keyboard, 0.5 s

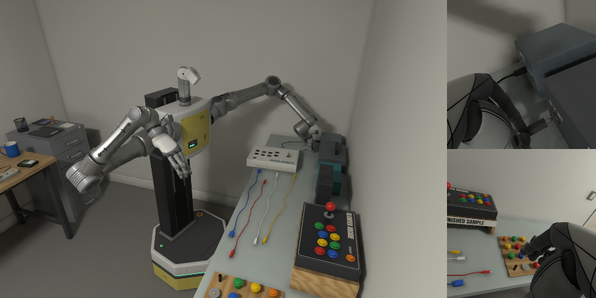R -174 571 934, 25 97 3, 55 -12 -82, 104, tips 9 -10 133, 25 112 135, 7 113 135, -11 113 131. L 571 872 1634, 29 95 -10, -32 0 -95, 0, tips 18 -42 123, 19 -60 124, 7 -48 70, -11 -46 62. Base. Camera 904, -1 47 88, 100 1 0

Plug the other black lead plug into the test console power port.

L> d2 r1 i1 j3
